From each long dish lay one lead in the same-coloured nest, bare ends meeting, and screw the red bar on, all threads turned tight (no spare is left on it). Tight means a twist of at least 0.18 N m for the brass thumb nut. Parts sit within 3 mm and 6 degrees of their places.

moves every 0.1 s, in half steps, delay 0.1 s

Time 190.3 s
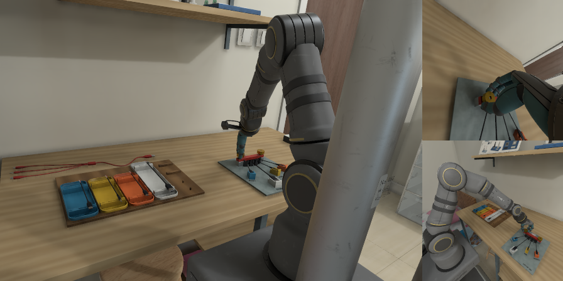C520 R533591476500600500516500599019t513523605i521554606m506555606e533498386

R500500500500568497500
R500498500502586499500t501510498
R500498500502602499500e403562501
R500496500502616499500
R499496498502628499500
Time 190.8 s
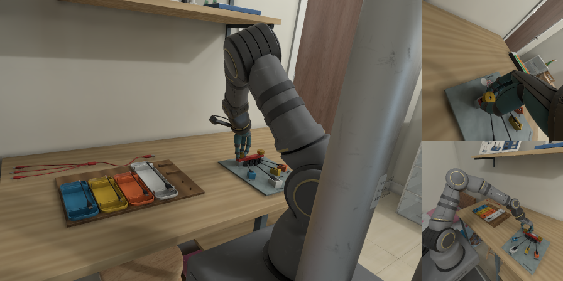C520 R533591476500600499563501578019t514523605i520554605m505555605e518505385

R499498498503632497500t500509498i499495499m500495499
R499498498502636499500t500508498
R499498498502636499500t500509497
R499500498500638500500t501510497i499494498m500494497
R499500498500636500500t501511497m500493497
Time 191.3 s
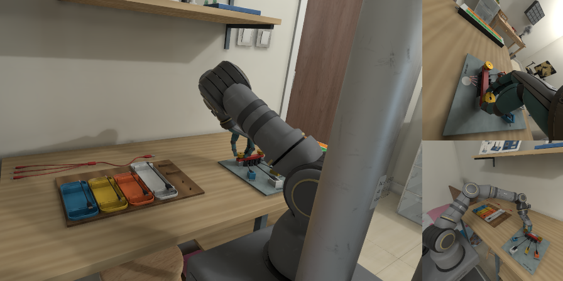C520 R533590476500600501600500496019t512523604i520554606m505555606e508523396

R497500497498626501500
R499498496497590500500t502510498
Rt502509498i499493498m500492497
R500498497498520501500
Rt500508498i499494498
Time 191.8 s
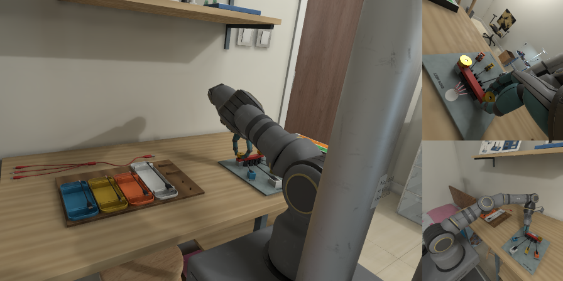C520 R533591476502600500576499435019t514523604i520554606m505555606e520539413

R499498498t499510497i499493498
hold
Ri499494498
R500498500500500500500
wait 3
R499498498500494500500t499506499i499496499m500496499
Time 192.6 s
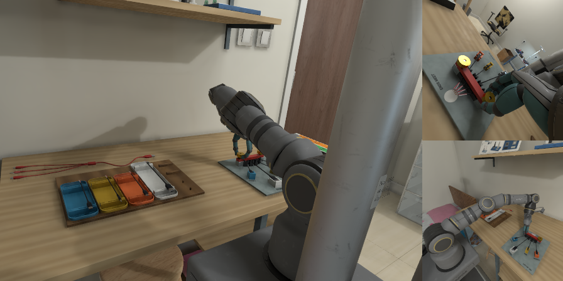C520 R533591476501600500574499433019t514523604i520554605m505555605e521540414

R497498500500488500500t500501500i500499500m500499500
R497498500501466502500t500499500i500501500m500501500
R497498500500442503500t500499500i500501500m500502500
R498498501498408501500t499498500i500502500m500502500
R500498500499380498500t500497500i500502500m500502500
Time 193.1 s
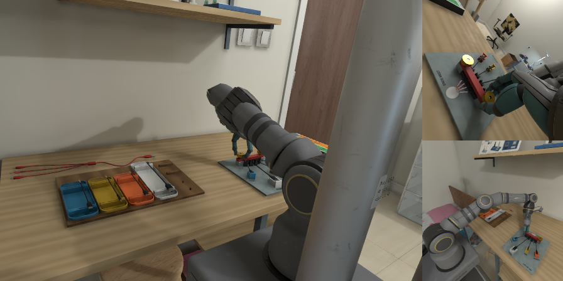C520 R532591476501600500583499444023t514521604i521556606m505556606e517537411

R502498499499362498500t500497500i500503500m500504500
R502498499499354498500i500502499m500503499
R500500497499350498500
R500502497499350498500t499499500i500501500
R499502496499350498500i499501500
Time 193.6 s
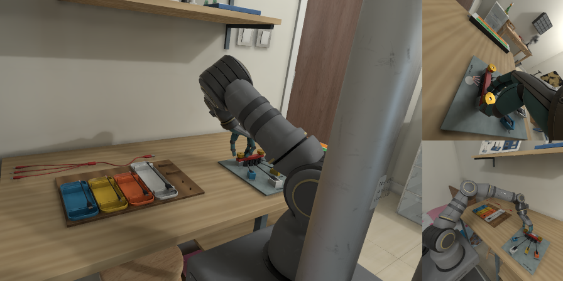C520 R533590477500600501596500529029t514518604i521559605m505561605e509518392

R499504496499354498500t499500500
R499502496499368498500
R497500497500386500500
R499496498501404502500
R498494501501418502500
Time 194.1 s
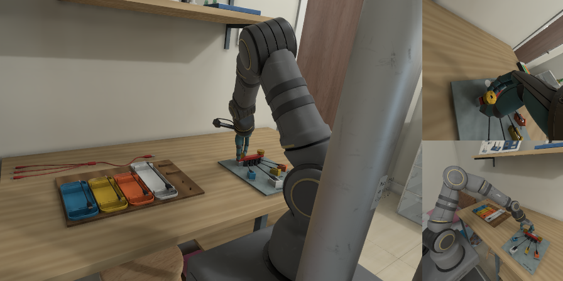C520 R533591476501600498530501595030t513518604i520560605m505561605e527501385

R500494503503426500500
R500494503503428500500
R500494503501428502500
R500494503498424501500
R500494503498416501500
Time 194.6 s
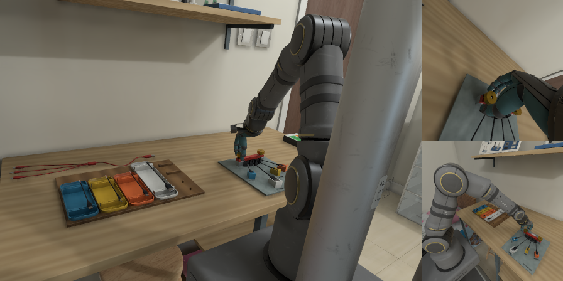C520 R533591476502600500477501597030t513518604i520560605m505561605e551498389

R500494503500404503500
R500494503498386504500
R500494503498372504500
R503494503498360504500
R504498502500356503500
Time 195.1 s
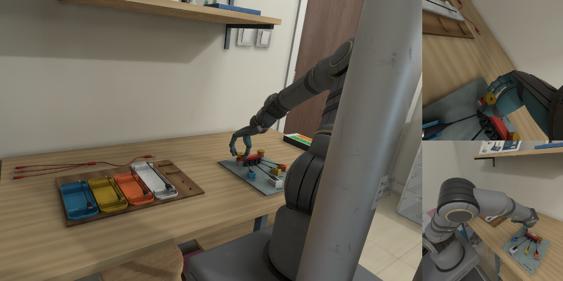C520 R532591476502600499420502560030t513518604i520560605m505561605e574508396

R504500502500354503500
R503504500498354501500
R502504499497354500500
R502504496496358498500
R500502494496394498500
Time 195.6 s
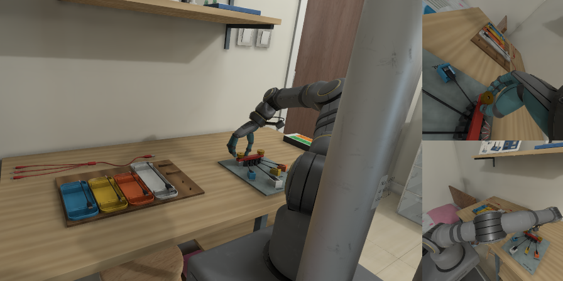C520 R533590477501600502407501463030t513518604i520560605m505561605e573530414

hold
hold
R499500498499492498500
hold
hold
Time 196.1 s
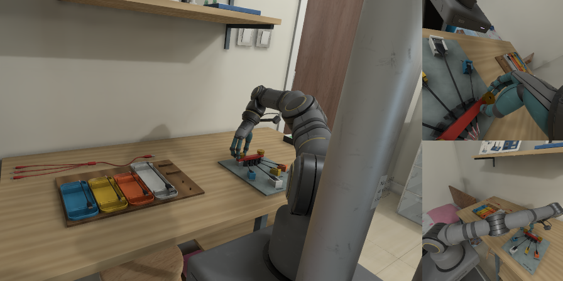C520 R533590476501600500433500426030t513518604i520560605m505561605e560540421

hold
hold
R500500500500502500500t500505500i500496500m500496500
R500500500501504502500
R500498500501508502500t500505500i500496500m500496500
R500498500501510502500t500499500i500496500m500495500
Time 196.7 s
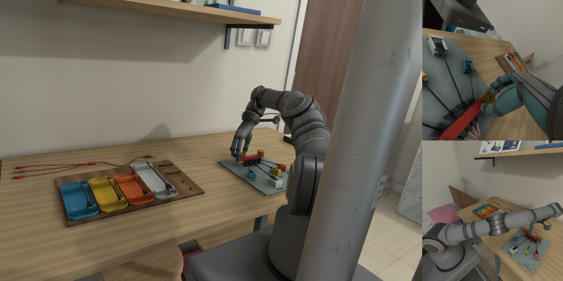C520 R533591476500600500433500426024t513521605i520557605m505558605e560540421

R500498500500520500500t500499500i500496500
R500498500500530500500i500498500m500495500
R500500500500554500500t500504499m500500499
R500500500500576500500t501509498i500498499m500498498
R500500500501602502500t501512497i499496499m500496498
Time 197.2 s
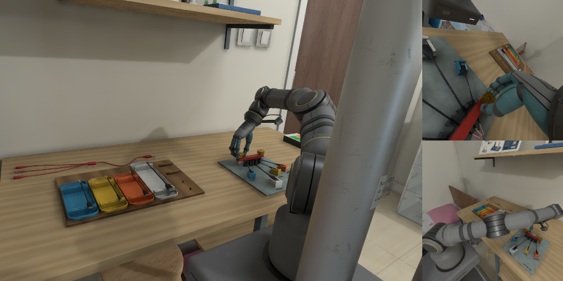C520 R532591476501600500419501442022t513520605i520555605m505555605e566536418

R500498500501622502500i499495498
R499498498500634503500i499494498m500496499
R500498497500640503500t503510498
R500498497500640503500i499495499
R500498497500636503500
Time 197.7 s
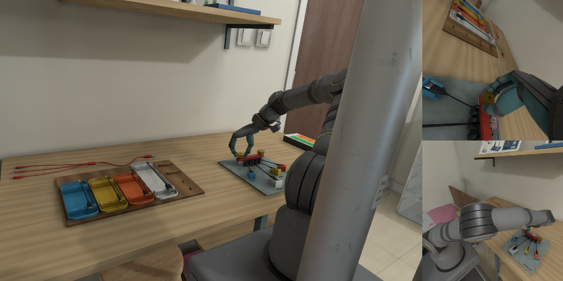C520 R532591476501600500403501523019t511522604i520554605m505553604e579519404

R500500497500624500500t504511497
R500500497500610500500
R497498497501594502500
R497498497501582502500
R497498497501570502500t506510498
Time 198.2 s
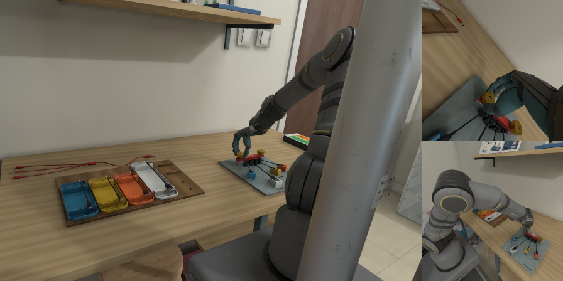C520 R533591476500600500449501586019t510523604i520555605m505554604e567502393

R496498498500562500500
R496498498502556499500
R496498498502554499500
R496498498502554499500
R494498500500554500500
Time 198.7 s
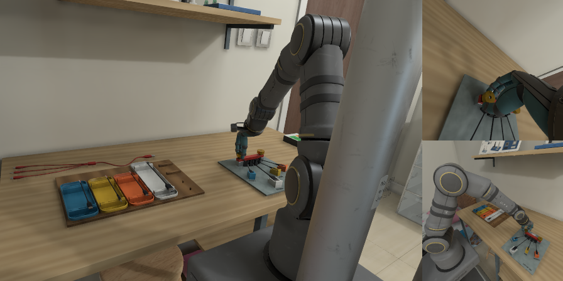C520 R533591476500600500489500599019t512524604i520556605m505554605e548497388

R496498501500554500500
R496498501500556500500t505509498i499492498
R496498501502562499500
R496498501502570499500
R496496501500584497500
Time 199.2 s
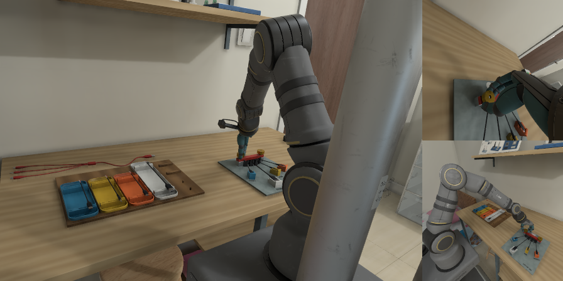C520 R533591476499600499528501596019t513524604i520556605m505554604e531499386

R494496502500600497500
R494496502502616499500
R494496502503628497500e421588534
R494496502503634497500
R494498502500636497500
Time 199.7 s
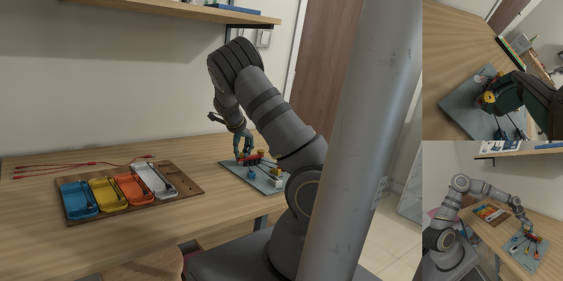C520 R533591476499600500586501551019t513522604i520555605m505553604e511512387

R494498502502638499500
R496498501500638500500
R497498503500636500500
R497498503497628500500
R497498500497592500500
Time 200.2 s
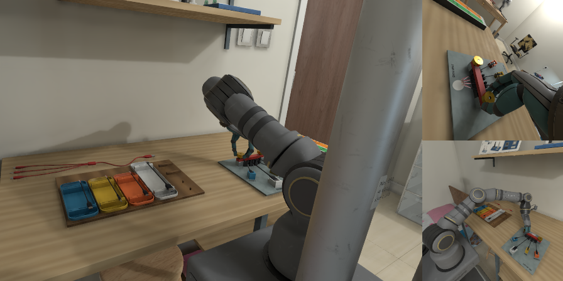C520 R533591476500600502591501460019t512523604i520555605m505555605e512530404

hold
hold
R500498500
hold
hold
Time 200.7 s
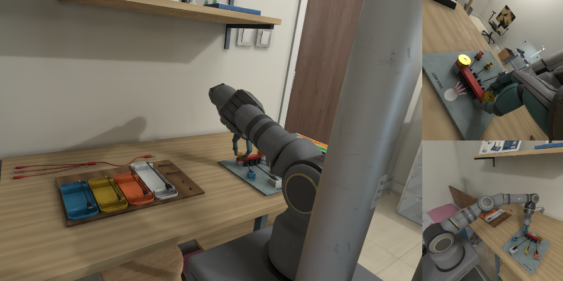C520 R533591476500600500575500434019t513523604i520555605m505554605e521539414

R500498500500496500500t501505499i500496499m500498500
R498500501500488500500t500501500i500500501m500499500
R498498501500468500500t500499500i500501500m500501500
R498500501500442500500t500498500i500502500m500502500
R498500501500410500500t500497500i500502499m500503500
R500498500499382498500t500497500i500502500m500503500
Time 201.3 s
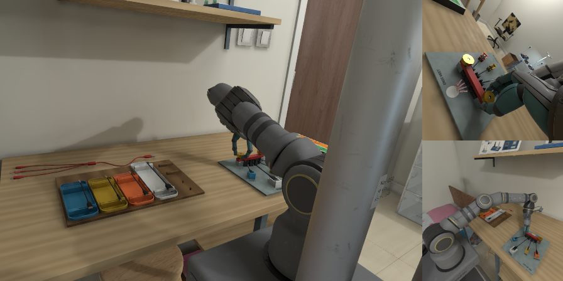C520 R532591476500600501583501445023t513522604i520558606m505556605e517536410

R500498500500364497500t500497500i499503499m500503499
R502498499500354497500i500502500
R500500497500352497500m500501500
R499500496499350498500
R497502497499352498500
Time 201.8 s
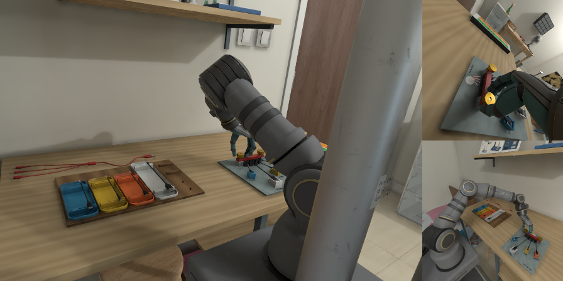C520 R533590477500600501595500530030t513519604i520561605m505560605e509518391

R497502497500356500500
R499502498502370499500
R497500500503386500500
R498496501503404500500m500501500
R498494501503416500500
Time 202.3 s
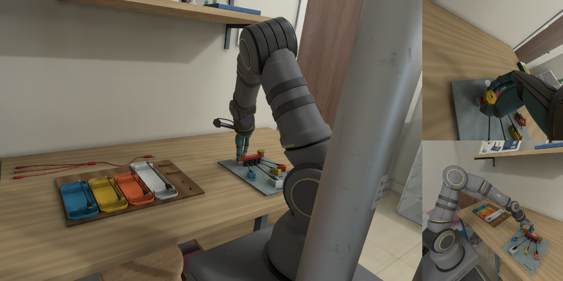C520 R533591476500600499530501595029t513518604i520561606m505559605e527500385

R500494503503424500500
R500494503501428502500m501502501
R501494504501428502500m500501501e616508522
R501494504501424502500
R498494504500414503500
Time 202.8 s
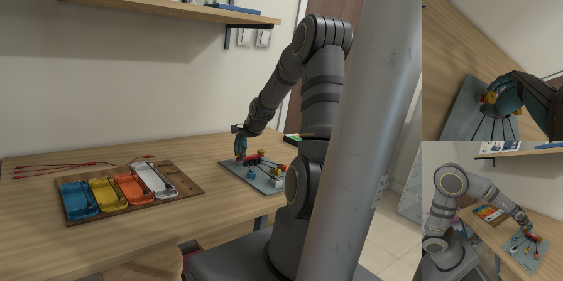C520 R533591475501600500476501597030t513518604i520561606m506561605e552497389

R498494504500402503500
R498494504500386503500
R500494503501370504500
R503496503500360503500
R504498502500356503500
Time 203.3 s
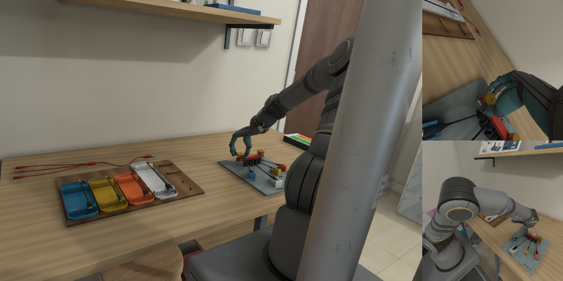C520 R532591476502600500419501558031t513518604i520561606m505561606e573507397

R504500502498354501500
R503502500498354501500
R502504499499354498500t499500500
R500504497499360498500
R499504496499398498500
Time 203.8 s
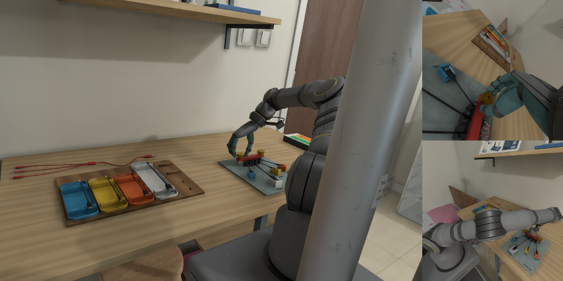C520 R533590477500600501408500462031t513518604i520561606m505561606e572529414

hold
R499500496
R499498498499492498500
hold
hold
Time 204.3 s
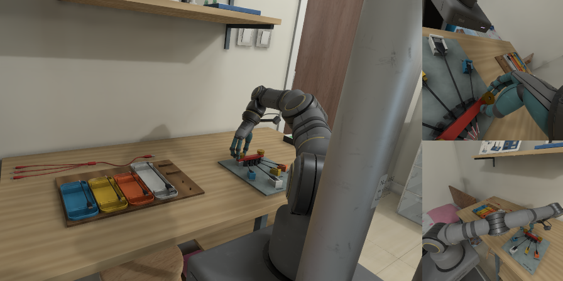C520 R533591476500600501433500426031t512518604i520561606m505561606e560540420

hold
R499500498
hold
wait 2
R501500502500502500500t500505500i500494500m500494500
R501500502500504500500
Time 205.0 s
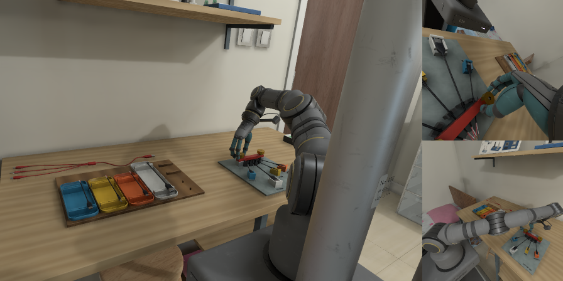C520 R532591476500600500434500425031t512518604i520561606m505561606e560540421

R501500502500508500500t500505500i500494500m500494500
R500500500500512500500t500499500i500493500m500494500
R500500500500520500500i500496500m500494500
R500500500500530500500t501502499i499498499m500498499
R501500502500552500500t501508498i499497498m500498498
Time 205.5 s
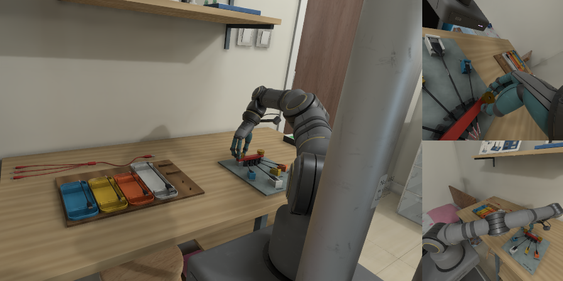C520 R532591476500600500429500430022t512520605i521554606m505554606e562538420

R501500502500576500500t502512497i499496498m500497497
R501498502500604500500t502513497i499494498m500495497
R500498500500622500500
R500498500501634502500
R499498498501638502500t501509498m500496499
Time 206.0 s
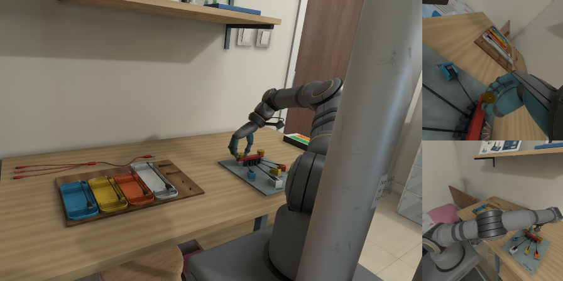C520 R533591476501600500403501476019t512522604i520554605m505553605e574526412

R500498497501638502500t501508499i499495499m500497500
R500498497501634502500t501509498m500497499
R502498499501624502500t502511498i499495499m500496499
R502500499500612500500t504513497
R500500500500596500500
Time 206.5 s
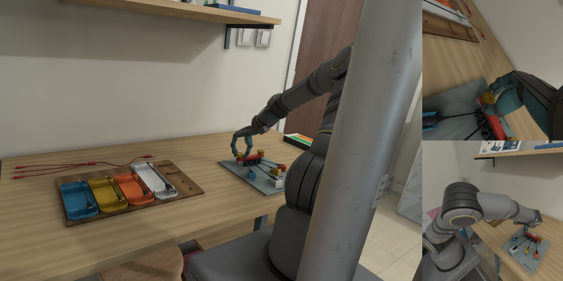C520 R533591476501600500423501564020t510521604i520553605m505553605e572506396

R499500498501582502500t504511497i499494498m499494498
R497498500503570500500
R497498500502562499500
R497498500500556500500
R497498500500552500500
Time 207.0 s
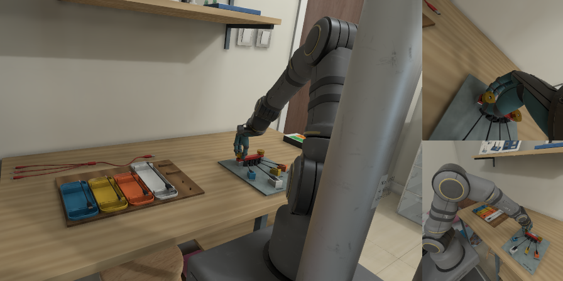C520 R533591476500600500472500596019t512523604i520554605m505554605e554498390

R497498500500552500500
R497498500500552497500
R496498501500552497500
R496498501500554497500
R496498501500560497500
